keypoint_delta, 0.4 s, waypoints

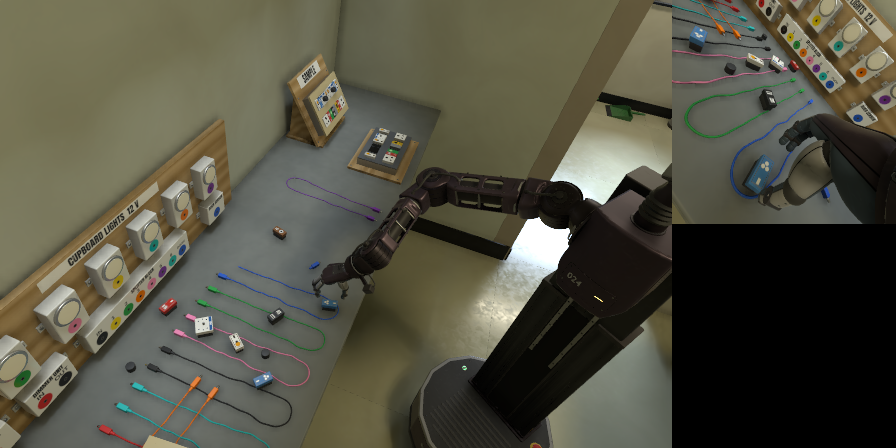R 82 957 702, 0 100 0, -99 0 11, 56, tips 12 5 105, 20 73 105, 5 74 106, -8 34 55, -18 33 50. Base. Camera 1026, 7 70 71, 99 -10 0

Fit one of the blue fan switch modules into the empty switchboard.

R499533499499499501508501497t500500500i500500501m500500500r500501499l500500500 B500500500
